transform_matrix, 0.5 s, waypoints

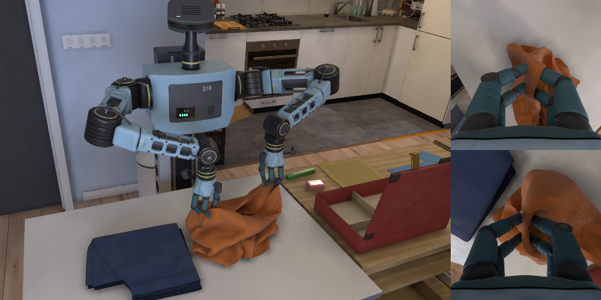R 403 -56 887, -1 -1 -100, -64 77 0, 0, tips 18 -10 128, 19 6 128, -19 7 128, -19 -8 128. L 342 207 911, 0 0 -100, 100 0 0, 0, tips 19 8 128, 19 -3 127, -19 -5 128, -19 6 128. Base. Camera 1398 -405 1677, -82 34 -47, 36 93 4
right matrix: -0.767 -0.641 -0.007 0.403 -0.641 0.767 -0.006 -0.056 0.009 0.000 -1.000 0.887; gripper: 0.000; thumb: 0.018 -0.010 0.128; index: 0.019 0.006 0.128; middle: -0.019 0.007 0.128; ring: -0.019 -0.008 0.128
left matrix: -0.004 1.000 0.001 0.342 1.000 0.004 -0.002 0.207 -0.002 0.001 -1.000 0.911; gripper: 0.000; thumb: 0.019 0.008 0.128; index: 0.019 -0.003 0.127; middle: -0.019 -0.005 0.128; ring: -0.019 0.006 0.128
base: 0.000 0.000 0.000

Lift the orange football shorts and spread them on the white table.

right matrix: -0.768 -0.641 -0.003 0.419 -0.641 0.768 -0.007 -0.071 0.007 -0.003 -1.000 0.875; thumb: 0.018 0.013 0.114; index: 0.019 -0.026 0.104; middle: -0.019 -0.027 0.103; ring: -0.019 0.025 0.103
left matrix: -0.004 1.000 -0.001 0.342 1.000 0.004 -0.002 0.207 -0.002 -0.001 -1.000 0.911; thumb: 0.018 -0.014 0.115; index: 0.019 0.027 0.103; middle: -0.019 0.027 0.103; ring: -0.019 -0.026 0.104
